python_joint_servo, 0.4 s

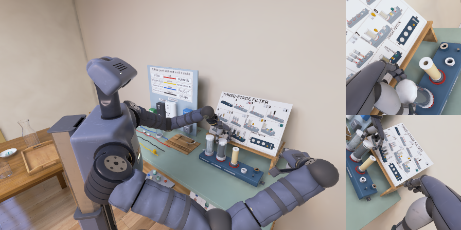R joints 61 17 -14 63 73 -83 -61, 698 -140 260, 29 31 -91, 22 90 37, 96, tips 15 -12 123, 21 106 124, 4 106 125, -13 107 122, -28 104 102. L joints 47 35 -35 106 29 -96 46, 593 225 172, 0 -1 -100, -98 -18 0, 55, tips 15 -12 125, 23 -82 125, 7 -81 125, -10 -40 66, -21 -39 59. Torso joints 747. Base. Camera 213 -602 742, 9 91 -41, 99 -12 -3
right.servo_j([1.057, 0.290, -0.241, 1.099, 1.270, -1.453, -1.071])
right.gripper.move(0.096)
right.move_thumb(0.015, -0.012, 0.123)
right.move_index(0.021, 0.106, 0.124)
right.move_middle(0.004, 0.106, 0.125)
right.move_ring(-0.013, 0.107, 0.122)
right.move_little(-0.028, 0.104, 0.102)
left.servo_j([0.814, 0.603, -0.615, 1.846, 0.507, -1.684, 0.803])
left.gripper.move(0.055)
left.move_thumb(0.015, -0.012, 0.125)
left.move_index(0.023, -0.082, 0.125)
left.move_middle(0.007, -0.081, 0.125)
left.move_ring(-0.010, -0.040, 0.066)
left.move_little(-0.021, -0.039, 0.059)
torso.move(0.747)
base.move(0.000, 0.000, 0.000)

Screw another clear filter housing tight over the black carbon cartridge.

right.servo_j([1.057, 0.290, -0.241, 1.100, 1.270, -1.453, -1.071])
left.servo_j([0.840, 0.535, -0.647, 1.824, 0.373, -1.830, 0.990])
left.gripper.move(0.044)
left.move_thumb(0.015, -0.022, 0.124)
left.move_index(0.023, -0.074, 0.125)
left.move_middle(0.006, -0.074, 0.124)
left.move_ring(-0.010, -0.040, 0.065)
left.move_little(-0.022, -0.039, 0.059)
